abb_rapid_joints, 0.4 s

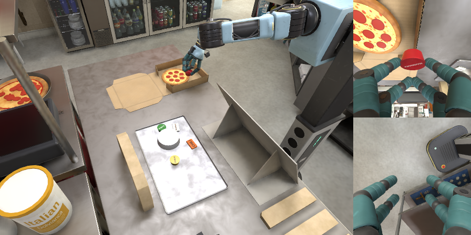R joints 79 63 -95 124 77 -81 -88, 382 -216 162, 0 0 -100, -87 50 0, 46, tips 19 -31 131, 19 31 131, -19 31 131, -19 -31 131. L joints 73 69 -99 105 53 -92 47, 414 451 123, -4 55 -84, -100 -7 1, 36, tips 19 27 130, 19 -25 131, -19 -5 130, -19 6 130. Torso joints 841. Base. Camera -441 944 811, 61 -31 -73, -45 -89 0
T_ROB_R: MoveAbsJ [78.8,63.4,-94.7,124.4,77.1,-80.6,-87.9], vmax, fine, tool0;
T_ROB_R: g_MoveTo 46.0;
T_ROB_R: Set_thumb [18.5,-31.4,130.9];
T_ROB_R: Set_index [18.6,30.7,130.8];
T_ROB_R: Set_middle [-18.6,31.0,130.9];
T_ROB_R: Set_ring [-18.6,-31.0,131.2];
T_ROB_L: MoveAbsJ [72.8,69.3,-98.7,105.1,53.2,-91.9,47.0], vmax, fine, tool0;
T_ROB_L: g_MoveTo 35.8;
T_ROB_L: Set_thumb [18.7,27.1,130.3];
T_ROB_L: Set_index [18.6,-24.9,130.9];
T_ROB_L: Set_middle [-18.6,-5.2,130.1];
T_ROB_L: Set_ring [-18.6,5.9,130.2];
Set_torso [840.8];
Set_base [0.0,0.0,0.0];

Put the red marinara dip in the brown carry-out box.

T_ROB_R: MoveAbsJ [78.8,63.4,-94.7,124.6,77.1,-80.6,-87.8], vmax, fine, tool0;
T_ROB_R: g_MoveTo 45.9;
T_ROB_R: Set_thumb [18.5,-31.6,130.9];
T_ROB_R: Set_index [18.6,30.3,130.8];
T_ROB_R: Set_middle [-18.6,30.6,131.1];
T_ROB_R: Set_ring [-18.6,-30.4,131.3];
T_ROB_L: MoveAbsJ [67.6,49.6,-98.7,90.2,52.0,-89.5,51.0], vmax, fine, tool0;
T_ROB_L: g_MoveTo 20.9;
T_ROB_L: Set_thumb [18.7,16.6,127.8];
T_ROB_L: Set_index [18.6,-8.5,126.1];
T_ROB_L: Set_middle [-18.6,8.2,122.5];
T_ROB_L: Set_ring [-18.6,-7.8,123.1];
Set_base [0.0,0.2,0.0];
